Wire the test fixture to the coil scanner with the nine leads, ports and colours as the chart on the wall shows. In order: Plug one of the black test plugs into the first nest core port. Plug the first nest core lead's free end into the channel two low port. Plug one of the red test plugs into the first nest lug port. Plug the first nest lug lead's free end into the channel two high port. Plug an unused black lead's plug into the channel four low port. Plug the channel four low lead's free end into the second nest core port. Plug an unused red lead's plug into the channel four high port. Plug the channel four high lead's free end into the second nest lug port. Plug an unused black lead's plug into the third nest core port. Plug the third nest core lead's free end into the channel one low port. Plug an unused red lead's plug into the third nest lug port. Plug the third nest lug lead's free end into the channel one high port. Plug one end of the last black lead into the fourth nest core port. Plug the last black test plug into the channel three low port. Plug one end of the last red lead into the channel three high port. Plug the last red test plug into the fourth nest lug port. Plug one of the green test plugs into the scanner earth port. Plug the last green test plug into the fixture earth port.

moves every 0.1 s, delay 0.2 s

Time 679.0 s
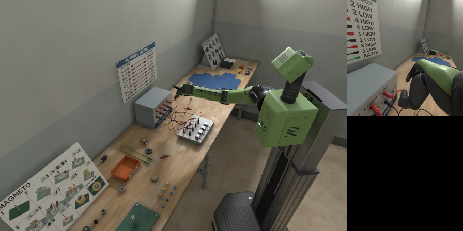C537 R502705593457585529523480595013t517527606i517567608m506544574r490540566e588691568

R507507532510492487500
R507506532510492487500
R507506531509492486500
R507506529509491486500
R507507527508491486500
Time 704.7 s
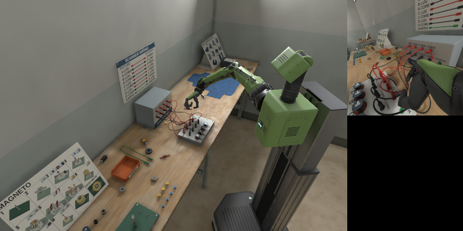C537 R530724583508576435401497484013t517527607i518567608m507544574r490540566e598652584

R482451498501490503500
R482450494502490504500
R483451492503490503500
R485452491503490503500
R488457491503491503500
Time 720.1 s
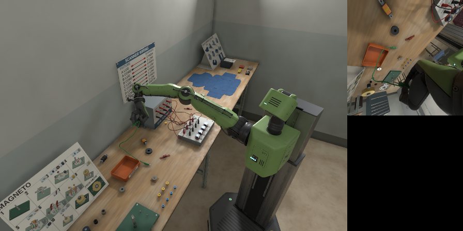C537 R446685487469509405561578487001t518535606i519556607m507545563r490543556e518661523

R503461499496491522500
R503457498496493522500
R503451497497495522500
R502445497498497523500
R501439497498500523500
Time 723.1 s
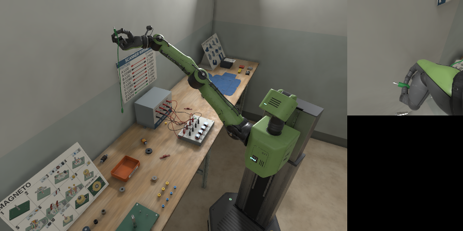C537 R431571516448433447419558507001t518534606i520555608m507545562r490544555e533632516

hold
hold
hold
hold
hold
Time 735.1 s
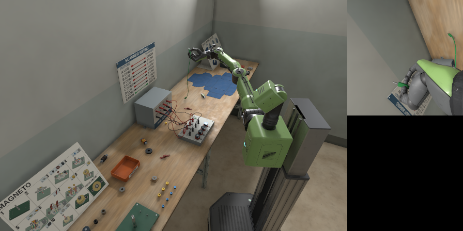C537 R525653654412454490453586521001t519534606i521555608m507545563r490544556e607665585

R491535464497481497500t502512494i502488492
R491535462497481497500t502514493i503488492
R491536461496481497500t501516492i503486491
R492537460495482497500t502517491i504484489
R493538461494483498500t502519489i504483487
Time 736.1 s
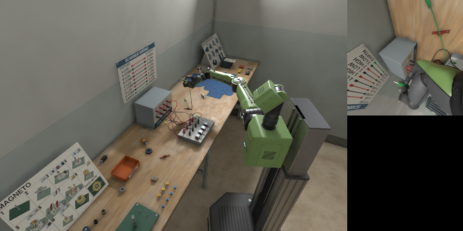C537 R516694613427455448462589476000t520535606i519555608m507545563r490544556e610684588

R495545468491495494500i504483488
R495544468492497493500t501518489i504482487
R494542472496499491500
R494538478501501489500
R493527489508502489500
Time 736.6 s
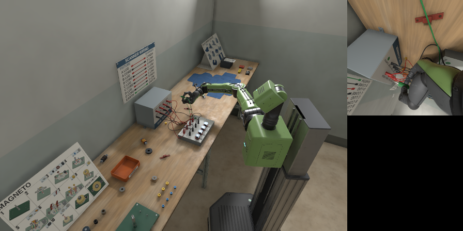C537 R514718596426456449475588461000t520535606i519555608m507545562r490544556e613694588

R491516499514501489500
R489510504517501489500
R488508505517500490500
R489506504515500492500t501517490i504484488
R490506504513500493500i504483488
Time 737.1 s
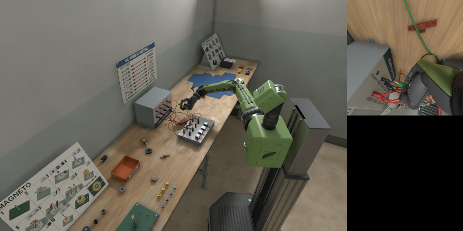C537 R509729594419484444492598484000t519535606i519555608m507545562r490544556e607682588

R491505503511500494500t501513493i503486491
R493503502508499496500t500509496i502490494r500500499
R496501501504500498500t500508496i502491494
hold
hold
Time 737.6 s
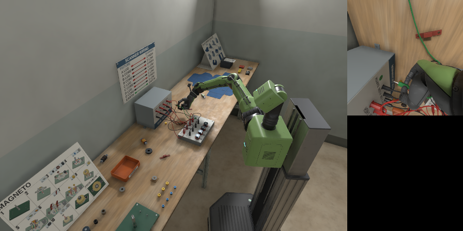C537 R504732595419501442501600501000t519535607i519555608m507545562r490544555e600674586

hold
hold
R499499501504498498500
R498499503507495496500
R497499503508494495500
R496499503509494495500
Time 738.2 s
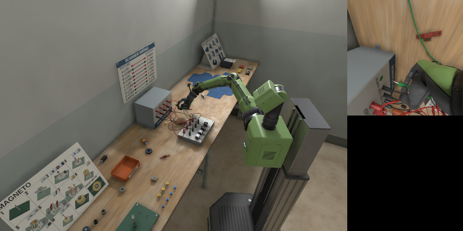C537 R504732596420505440503600505000t519535606i519555608m507545562r490544555e597672585

R494500503509495495500
R491500504509497495500
R490499504508498496500
R492499504506499497500t500509495i502491495r500499501
R496499502503500498500
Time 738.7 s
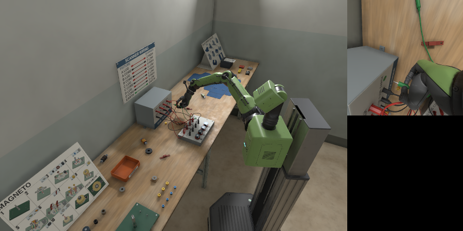C537 R501733597427522435510597521000t519535606i519555608m507545562r490544555e587666581

R498500501
hold
R500500500
hold
R498499501501500497500
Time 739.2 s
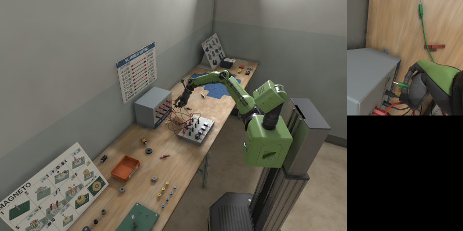C537 R500733598428526436513596525001t519534606i521555608m507545562r490543556e585665581

R495499502502500494500
R494500501503500494500
R496500500502500496500
R499499501
R499500501501500500500
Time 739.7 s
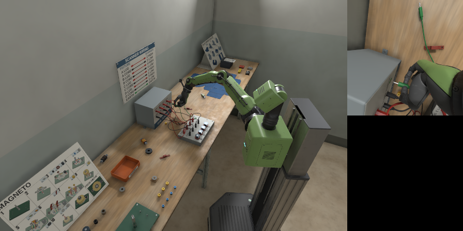C537 R498733599430533437519594528001t519534606i521555608m507545562r490543556e580664578

R498500501502500500500
R497500501
R497500501502501500500
R497500501
R498499500501500500500
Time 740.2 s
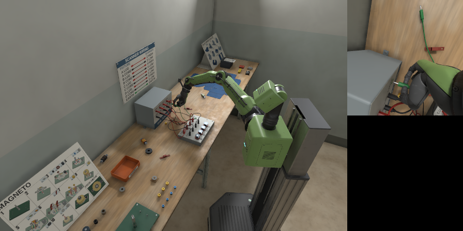C537 R497733600430535438520593530001t519534606i521555608m507545562r490543556e579664578

R499499500
Rt500510495i500490494m500500501
Rt500512494i500488493
hold
Rt500510495i500490494
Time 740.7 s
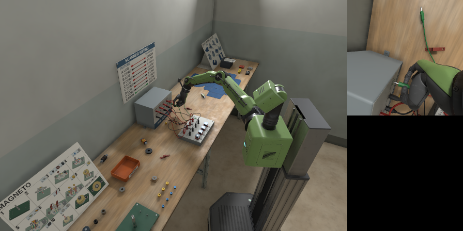C537 R496733600430536438520593531001t518535606i520555608m507545562r490543556e578664577

R499499500t501511494i500488493
R499500500501500500500t501512494m500500499
Rt501510495i502490494
hold
hold
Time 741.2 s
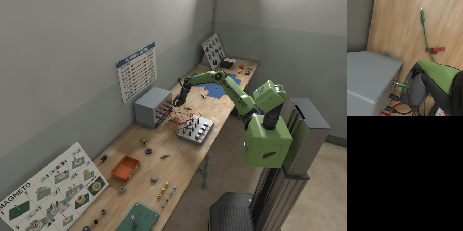C537 R496733600430536439520593532000t518535607i519555609m507545563r490543556e578664577

hold
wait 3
R499500500
hold
R499500500
hold
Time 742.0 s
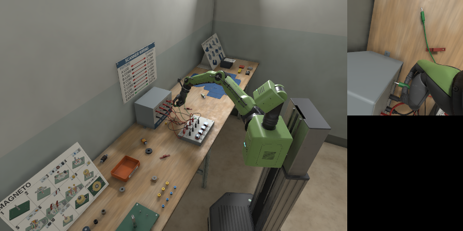C537 R496733600430536439520593532000t517535607i519555608m507545562r490543556e578664577

hold
R497500501501501500500
R495499503503501500500
R495499503
R496500502502500500500t502512494i503488493m500500501
R496500501502500500500t502514493i503487492
R496499501t502515491i503485490
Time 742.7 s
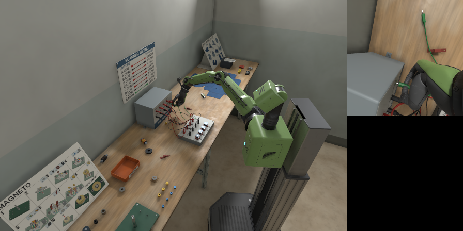C537 R494733601429538441520592534000t517535606i519555608m507545562r490543556e577664576

R496499501501501500500t503517490i504483489
R496499502t503519489i504482488
R497498503t503520488i504481486
R497499503501500500500
R496500503502500500500
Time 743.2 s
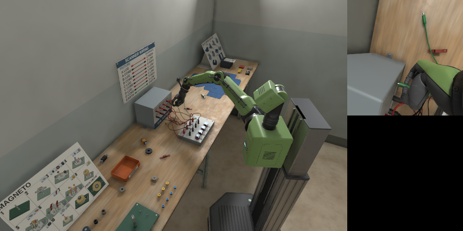C537 R494733601429539442521591536000t517535606i519555609m507545563r490543556e576664576

R496501503
R496502502
R495502502501500500500
R494501501
R494500501501500500500
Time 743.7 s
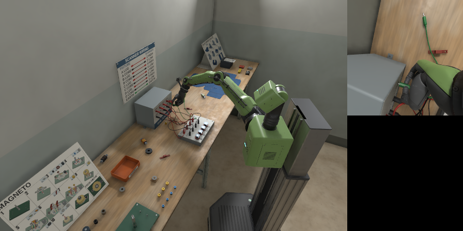C537 R493733602429540443521590538000t516535606i519555608m507545563r490543556e575664575

R494499502
hold
R496500502501500500500
R496500502
R496500502
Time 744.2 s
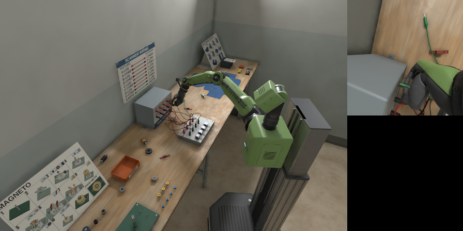C537 R492733602429541443521590538000t515536606i519555608m507545563r490543556e574663575

R496500502501500500500
hold
hold
R499500500499500500500t505517490i504483488r500500501
R502500499497500500500t504508496i502493494m500499505r500499504
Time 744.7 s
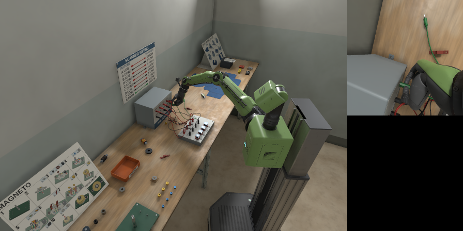C537 R492733602429542443522589539000t515536606i519555608m507545563r490543556e574664575

R503500499t503498499i500505498m499498508r500500507
R502500499499499500500t502494502i499509500m499499507r500498509
Rt501493502i499510500m499500506
Rt500493502i498507501m500500504
Rt500498499i499502500m500500503
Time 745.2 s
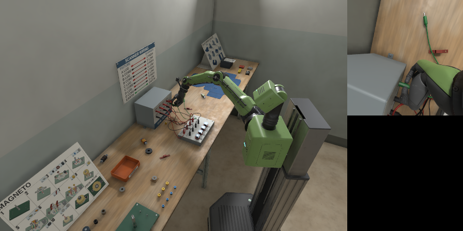C537 R493733602429540442522591537008t518531607i518563608m506543571r490541565e575664576

hold
R500499500i500499500
Rt500501500
Ri500499500
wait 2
R511496505497498500500t499498500i500501500
R524491511494496499500
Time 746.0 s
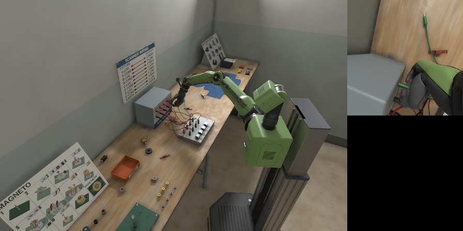C537 R493733602429540442522591537010t518529607i517565608m506543574r490540566e575664576

R536488515491495499500
R541487516489496500500t500499500
R532491516490503500500
R518497517492511499500
R504502515494516499500
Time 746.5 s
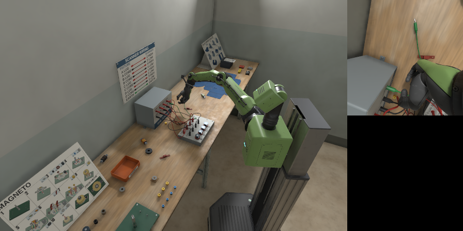C537 R509728609433532433521595524012t517527607i517566608m506543574r490540566e584668581

R496504514495518500500
R493504513496519500500
R493504513496518500500
R494504513496518501500
R494503513496518501500
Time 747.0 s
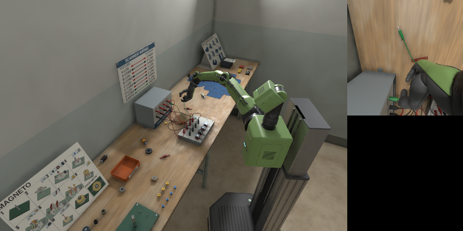C537 R509729618415526454526596507013t517527607i517566608m506543574r490540566e589670583

R495502513495518501500
R495503513495518502500
R496503513494518502500
R496502512494518502500
R497502512494518503500
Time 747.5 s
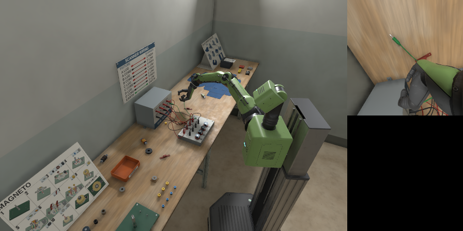C537 R505731626404521483523597489013t517527607i517566608m506543574r490540566e592671584

R498502511493517503500
R498501511493517503500
R498501510493517504500
R499501510493517504500
R500501510493516504500
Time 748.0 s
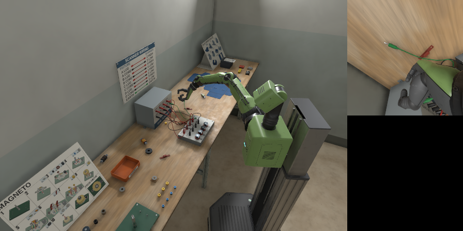C537 R504731634402516513511595471013t517527607i517566608m506543574r490540566e595672585

R500501510492516505500
R500501509492516505500
R501500508492516505500
R501500507492516506500
R502501507492515506500
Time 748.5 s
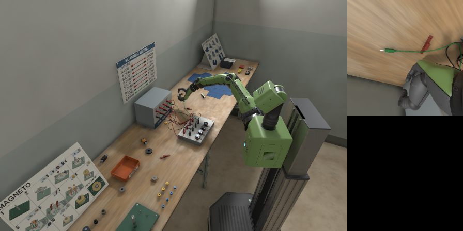C537 R504732640409512541492590456013t517527607i517566608m506543574r490540566e598673586

R502501507491515506500
R502501507491515507500
R502500506491515507500
R503499506491515507500
R503500505491514507500
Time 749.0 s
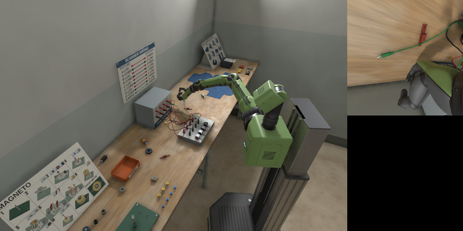C537 R505732645424510564467579448013t517527607i517566608m506543574r490540566e601675586

R503501505492514508500
R503500504492514508500
R503500504491514509500
R504500503491514509500
R504500503491513509500
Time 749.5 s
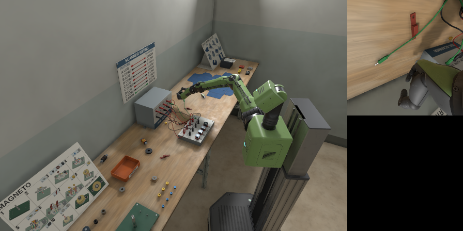C537 R508732649442513580443563448013t517527607i517566608m506543574r490540566e603677587

R504499503491513509500
R504500502491513510500
R504500502491513510500
R505500501491513510500
R505500501492513510500
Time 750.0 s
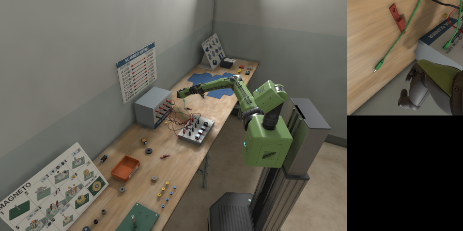C537 R511733651461520590421542456013t517527607i517566608m506543574r490540566e605679587

R504500501492512511500
R504500501492512511500
R505499501492512511500
R505498500492512511500
R506499499492512512500
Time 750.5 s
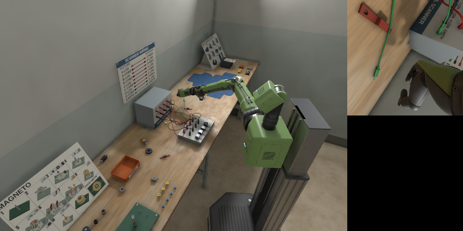C537 R514733652478529593406519472013t517527607i517566608m506543574r490540566e607681588

R505501499492512512500
R506504500491511511500
R505508500490508510500
R504515501489503505500
R503520501489499501500
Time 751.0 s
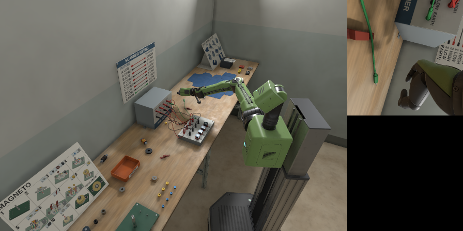C537 R517735652491542591400495492013t517527607i517566608m506543574r490540566e609683588

R501519500490498498500
R500515499492498498500
R500508499
R500503500499499499500
R500500500
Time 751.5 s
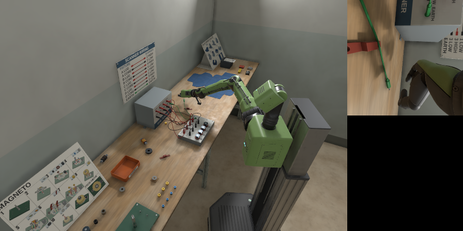C537 R518744651490557582401493493013t517527607i517566608m506543574r490540566e604679587

hold
hold
hold
R500504502498501499500
R500509503496501497500
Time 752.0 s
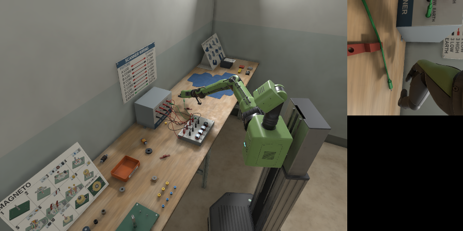C537 R518744651490557582401494492013t517527607i517566608m506543574r490540566e604679587

R499513501494501496500
R499515501493502496500
R499514501493503497500
R499512500494503498500
R499510499496502498500
